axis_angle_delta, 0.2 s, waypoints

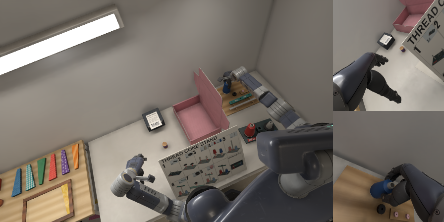R 730 -331 83, 0 -1 -100, 97 -26 0, 35, tips 15 20 124, 24 71 126, 6 70 125, -10 40 64, -21 39 58. L 400 381 218, 0 0 -100, -90 43 0, 96, tips 15 12 123, 21 -106 124, 4 -106 125, -13 -107 122, -28 -104 102. Base. Camera 16 249 1151, 56 -10 -82, -41 -89 -18

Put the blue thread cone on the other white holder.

right position: 0.0 0.0 0.0; gripper: 2.0; thumb: 0.1 1.3 -0.3; index: -0.1 -0.8 -0.2; middle: 0.0 -0.7 -0.2; ring: 0.0 0.0 -0.3; little: 0.1 0.0 -0.3
left position: 0.0 0.0 0.0
base: 0.0 0.0 0.0
